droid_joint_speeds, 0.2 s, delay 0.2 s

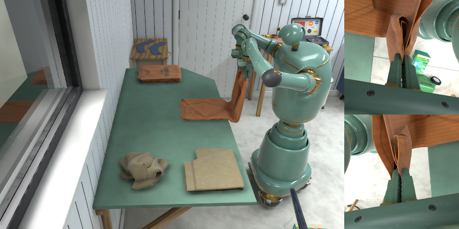R joints 124 28 -84 110 160 -123 36, 408 -86 267, -6 0 -100, 100 2 -6, 3. L joints 121 29 -80 110 161 -127 41, 407 91 269, -6 -1 -100, -100 -1 6, 4. Torso joints 235. Base. Camera 903 1641 1039, -2 -83 -55, -100 3 0

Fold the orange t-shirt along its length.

[0.00, 0.00, 0.00, 0.00, 0.00, 0.00, 0.00, 1.00, 0.00, 0.00, 0.00, 0.01, 0.00, 0.00, 0.00, 1.00, 0.000, 0.105, 0.005, 0.00]
